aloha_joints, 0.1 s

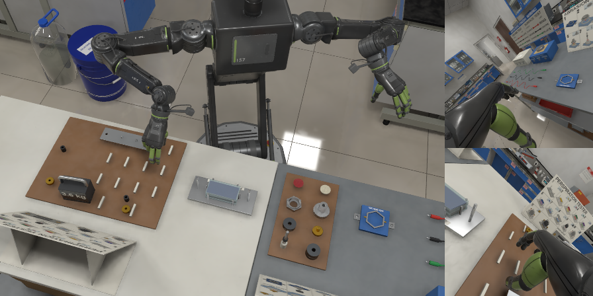R joints 75 89 -82 134 48 -75 74, 384 -380 104, -1 -5 -100, 92 -39 1, 67, tips 15 6 125, 24 88 126, 7 88 125, -10 40 66, -21 39 60. L joints 12 84 16 133 55 -95 63, 399 420 270, 22 13 -97, -83 -49 -26, 96, tips 15 12 123, 21 -106 124, 4 -106 125, -13 -107 122, -28 -104 102. Torso joints 422. Base. Camera 1328 -296 1510, -55 8 -83, 13 99 2
[0.217, 1.463, 0.271, 2.326, 0.962, -1.665, 1.102, 1.00, 0.015, 0.012, 0.123, 0.021, -0.106, 0.124, 0.004, -0.106, 0.125, -0.013, -0.107, 0.122, -0.028, -0.104, 0.102, 1.302, 1.559, -1.430, 2.345, 0.831, -1.307, 1.286, 0.70, 0.015, 0.006, 0.125, 0.024, 0.088, 0.126, 0.007, 0.088, 0.125, -0.010, 0.040, 0.066, -0.021, 0.039, 0.060, 0.422, 0.000, 0.000, 0.000]

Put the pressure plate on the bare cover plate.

[0.216, 1.463, 0.272, 2.327, 0.961, -1.666, 1.101, 1.00, 0.015, 0.012, 0.123, 0.021, -0.106, 0.124, 0.004, -0.106, 0.125, -0.013, -0.107, 0.122, -0.028, -0.104, 0.102, 1.266, 1.781, -1.450, 2.385, 0.857, -1.129, 1.190, 0.70, 0.014, 0.006, 0.125, 0.024, 0.088, 0.125, 0.007, 0.088, 0.125, -0.010, 0.040, 0.066, -0.021, 0.039, 0.060, 0.422, 0.000, 0.000, 0.000]
